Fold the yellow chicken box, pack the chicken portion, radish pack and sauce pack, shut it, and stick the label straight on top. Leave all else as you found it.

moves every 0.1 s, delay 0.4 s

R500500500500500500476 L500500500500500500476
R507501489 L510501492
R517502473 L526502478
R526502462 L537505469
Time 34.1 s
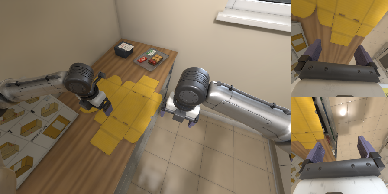C555 R529607297500600500591500459094e598572254 L450616313500600500591500459094e371581297 E524555

R528502458 L538507468
R525505460 L533513472
R523508462 L528520476
R521514465 L524529480
R519520469 L521537483
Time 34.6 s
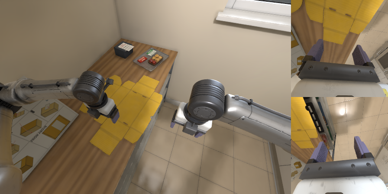C555 R538607282500600501591500459070e609574243 L463617301500600500591500459074e382584306 E524555

R516528474 L517542485e518523504
R514535479 L515544487
R512540482 L510533491
R511542483 L505516496
R510543483e508520477
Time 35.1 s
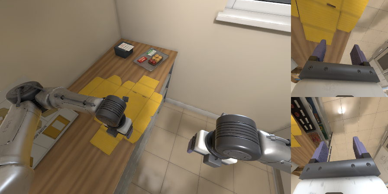C555 R550619263500600500591500459070e621580227 L477637290500600500591500459070e397596312 E524555

R510544484
R508532488
R503514494
hold
hold
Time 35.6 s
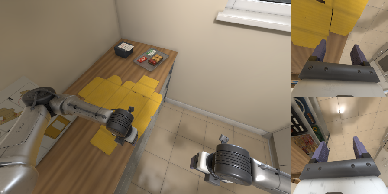C555 R555639255500600500591500459070e626592214 L479643288500600500591500459070e400601311 E524555

hold
L500500499
hold
R500497500e500496500 L500497500e500497500
R500493500e500492500 L500493500e500493500
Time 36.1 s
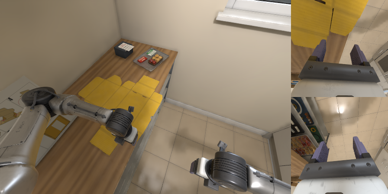C555 R556643253500600500591500459070e627594212 L479643288500600500591500459070e400601311 E524555

R500489500e500488500 L500489500e500489500
R500485500e500485500 L500485500e500485500
R500481500e500481500 L500480500e500481500
R500477500e500479500 L500477501e500478500
R500474500e500477500 L500474500e500476501
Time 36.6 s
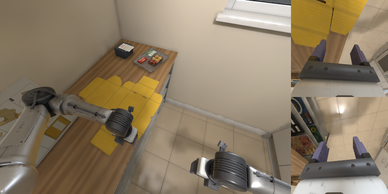C555 R556643253500600500591500459070e627594212 L479643288500600500591500459070e400602312 E524555

R500475500e500477500 L500475500e500477501
R500478500e500478500 L500478500e500479500
R500478500e500478500 L500479500e500479500
R500478500e500478500 L500479500e500478500
R501479501e500478500 L500479500e500478500
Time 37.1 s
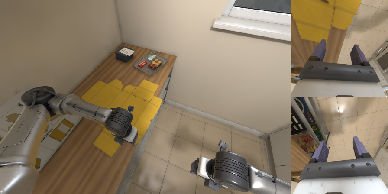C555 R556641253500600500591500459070e627594212 L479641288500600500591500459070e400601312 E524555

R500480500e500479500 L500480500e500479500
R500479500e500480500 L500479500e500479500
R500480500e500480500 L500480500e500480500
R500481500e500480500 L500481500e500481500
R500481500e500481500 L500481500e500481500
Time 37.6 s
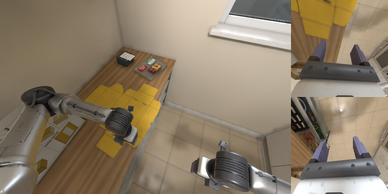C555 R556641253500600500591500459070e627593212 L479641288500600500591500459070e400600312 E524555

R500481500e500481500 L500481500e500481500
R500481500e500481500 L500481500e500481500
R500481500e500481500 L500481500e500481500
R500482500e500481500 L500481500e500481500
R500481500e500481500 L500480500e500481500
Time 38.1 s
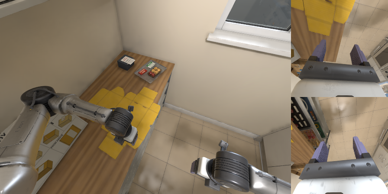C555 R556641253500600500591500459070e627594212 L479641288500600500591500459070e400601312 E524555

R500481500e500481500 L500481500e500481500
R500480500e500481500 L500481500e500481500
R500482500e500482500 L500482500e500482500
R500482500e500482500 L500482500e500482500
R500482500e500482500 L500482500e500482500
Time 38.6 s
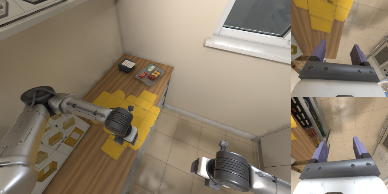C555 R556641253500600500591500459070e627593212 L479641288500600500591500459070e400600312 E524555

R500482500e500482500 L500483500e500482500
R500482500e500482500 L500483500e500482500
R500482500e500482500 L500482500e500482500
R500482500e500482500 L500481500e500482500
R500483500e500482500 L500482500e500482500
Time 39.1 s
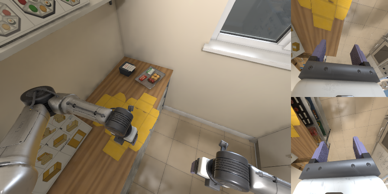C555 R556641253500600500591500459070e627593212 L479641288500600500591500459070e400601312 E524555

R500486500e500484500 L500486500e500483499
R500489500e499486499 L500490500e500486499
R500494500 L500494500
hold
hold
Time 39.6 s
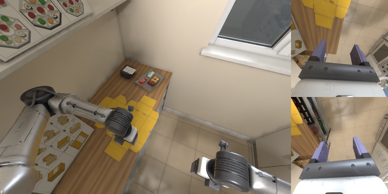C555 R556642253500600500591500459070e627594212 L479642288500600500591500459070e400601312 E524555

hold
hold
hold
Le500505498
Le499516494
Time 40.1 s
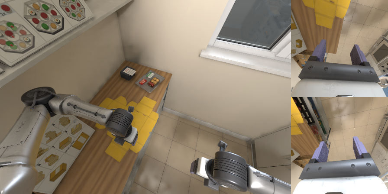C555 R556643253500600500591500459070e627593212 L479643288500600500591500459070e400601312 E524555

Le500526490
Le501529489
Le503529488
Le504529487
Le505530486
Le507530485
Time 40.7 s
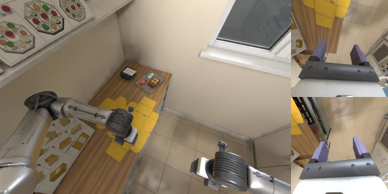C555 R556643253500600500591500459070e627594212 L479643288500600500591500459070e400610308 E524555

Le508529484
Le507520488
hold
hold
hold
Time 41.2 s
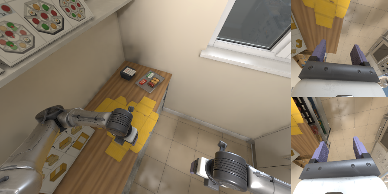C555 R556643253500600500591500459070e627593212 L479643288500600500591500459070e403626300 E524555

Re499510497
Re497522494 L500500500
Re494529493
Re492531493
Re491531493
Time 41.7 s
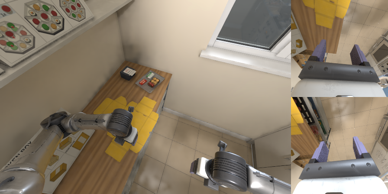C555 R556643253500600500591500459070e626595212 L479643288500600500591500459070e404628299 E524555

Re490531493
Re488532493
Re486532493
Re484532494
Re482531495
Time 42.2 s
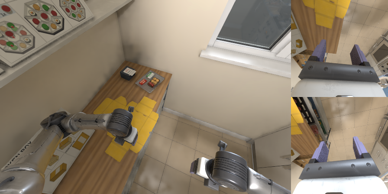C555 R556643253500600500591500459070e622611207 L479643288500600500591500459070e404628299 E524555

Re484525496
hold
hold
hold
B500500499
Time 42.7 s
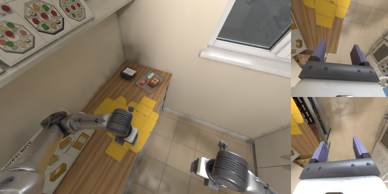C555 R556643253500600500591500459070e614627204 L479643288500600500591500459070e404628299 E524555

B500500496
B501500491
B502500486
B502500481
B502500476
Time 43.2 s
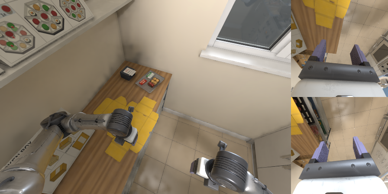C555 R556643253500600500591500459070e614628204 L479643288500600500591500459070e404628299 E524555

B503500472
B504500467
B504501463
B505501458
B506500454
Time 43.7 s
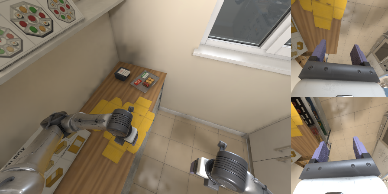C556 R556643253500600500591500459070e614628204 L479643288500600500591500459070e404628299 E524555

B507501450
B507502446
B508502443
B509503439
B511504435
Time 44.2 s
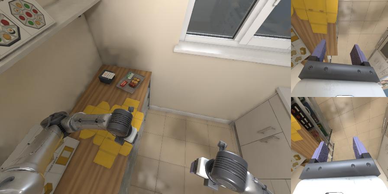C555 R556643253500600500591500459070e614628204 L479643288500600500591500459070e404628299 E524555

B512504432
B512505430
B512507427
B513508424
B513509422
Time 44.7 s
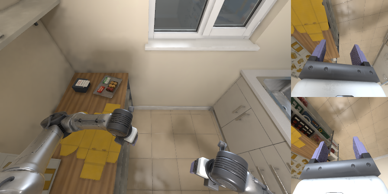C555 R556643253500600500591500459070e614628204 L479643288500600500591500459070e404628299 E524555

B513510420
B514511418
B514513416
B513515415
B512516414
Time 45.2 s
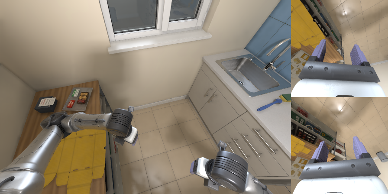C555 R556643254500600500591500459070e614628201 L479643288500600500591500459070e407628302 E524555

B512517413
B511518413
B509518414
B508519413
B507519413
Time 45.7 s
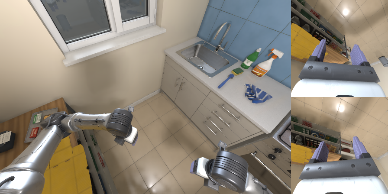C555 R556643253500600500591500459070e614628204 L479643288500600500591500459070e404628299 E524555

B506519414
B504519415
B502519416
B501518417
B501517419
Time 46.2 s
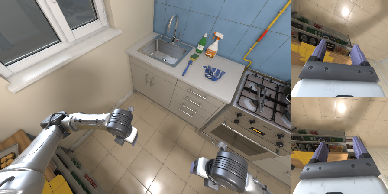C555 R556643253500600500591500459070e613628201 L479643288500600500591500459070e406628302 E524555

B500516421
B498516423
B497514426
B497513429
B497512432
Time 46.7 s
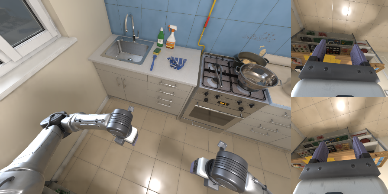C555 R556643254500600500591500459070e614628204 L479643288500600500591500459070e404628299 E524555

B496510434
B496509437
B497508441
B497507446
B496506449
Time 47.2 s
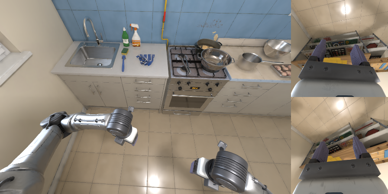C555 R556643254500600500591500459070e614628204 L478643288500600500591500459070e404628299 E524555

B496505453
B497504457
B498504462
B498503466
B498502470
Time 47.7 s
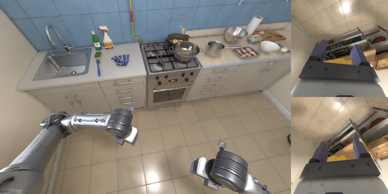C556 R556643253500600500591500459070e614628204 L479643288500600500591500459070e404628299 E524555

B498502475
B498502479
B499501484
B500501489
B500500494
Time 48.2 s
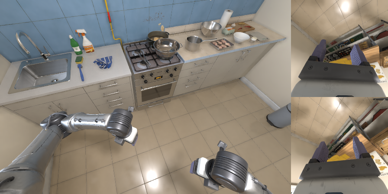C556 R556643253500600500591500459070e614628203 L479643288500600500591500459070e405628299 E524555

hold
B500500497
B499501492
B499501486
B499502481
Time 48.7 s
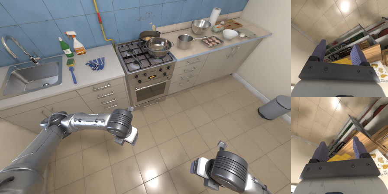C555 R556643254500600500591500459070e614628204 L479643288500600500591500459070e404628299 E524555

B498502476
B497502472
B497502468
B497503463
B496503459
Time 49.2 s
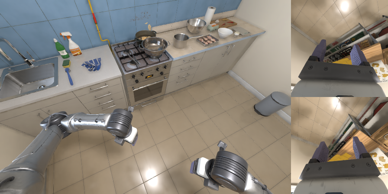C555 R556643254500600500591500459070e614628203 L479643288500600500591500459070e405628299 E524555

B495503454
B495504450
B494505446
B492504443
B491504439
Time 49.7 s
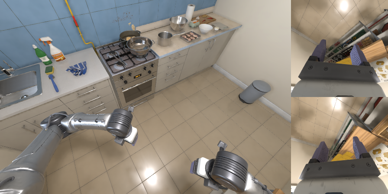C555 R556643253500600500591500459070e614628204 L479643288500600500591500459070e404628299 E524555

B490505436
B489505432
B488504429
B487504426
B485504424
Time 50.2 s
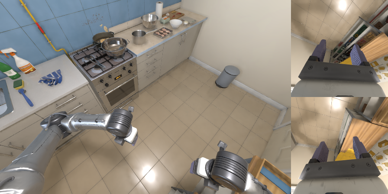C556 R556643253500600500591500459070e613628201 L479643288500600500591500459070e406628300 E524555

B484503422
B483502420
B482501419
B481500417
B481499415
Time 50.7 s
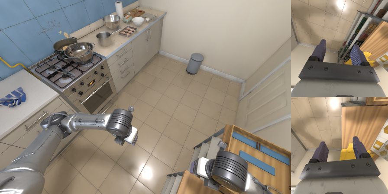C555 R556643254500600500591500459070e614628199 L479643288500600500591500459070e407628300 E524555

B480498414
B480496414
B480494414
B481494413
B481493413
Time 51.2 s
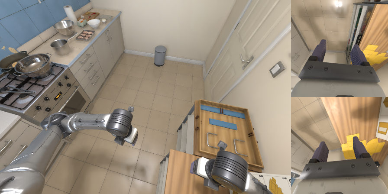C555 R556643253500600500591500459070e614628199 L479643288500600500591500459070e407628300 E524555

B482491414
B483490414
B484489415
B485489416
B486488417
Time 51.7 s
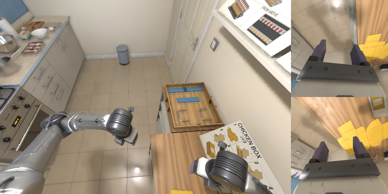C555 R556643254500600500591500459070e614628199 L478643288500600500591500459070e408628300 E524555

B488488419
B489488422
B490488424
B492488427
B493489429
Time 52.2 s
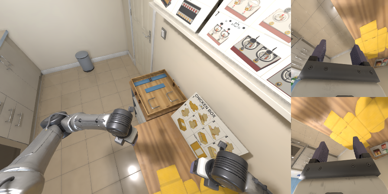C555 R556643253500600500591500459070e614628204 L479643288500600500591500459070e404628299 E524555

B494490431
B496490435
B496491438
B496492442
B498492445
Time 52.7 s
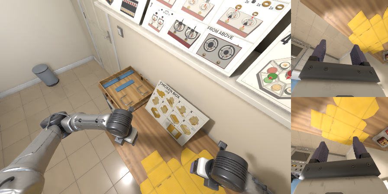C555 R556643253500600500591500459070e614628204 L479643288500600500591500459070e404628299 E524555

B499493449
B499494453
B499495458
B499496462
B499497467
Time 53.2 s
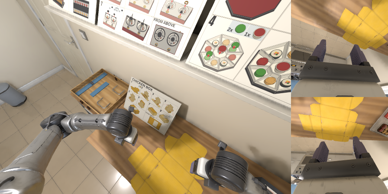C555 R556643253500600500591500459070e614628202 L479643288500600500591500459070e406628300 E524555

B500497472
B500497476
B500498480
B500499485
B500499490
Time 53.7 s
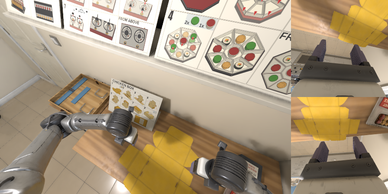C556 R556643253500600500591500459070e614628204 L479643288500600500591500459070e404628299 E524555

hold
hold
hold
hold
hold
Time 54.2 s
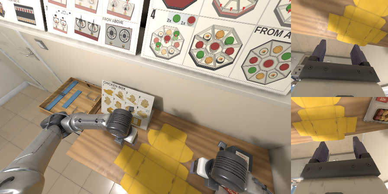C555 R556643253500600500591500459070e614628204 L479643288500600500591500459070e404628299 E524555

E497502
E479513
E450530
E423545
E415550
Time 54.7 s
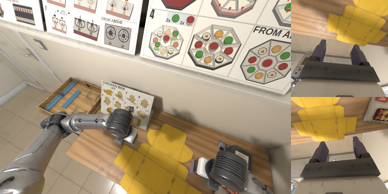C556 R556643254500600500591500459070e614628205 L478643288500600500591500459070e404628299 E523555

E430542
hold
hold
hold
hold
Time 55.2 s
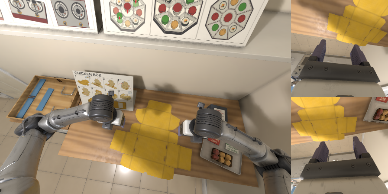C568 R544639275500600500600500495070e616624250 L459639280500600500600500495070e386624263 E502567

hold
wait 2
R501521501500501500500e510493496 L504521503500501500500e494494499
R501541502500502501500e517489492 L508541506500502499500e491489500
R503549502e514497487 L509549507e493490502
R502550502500502502500e507508483 L508550508500502498500e499501499
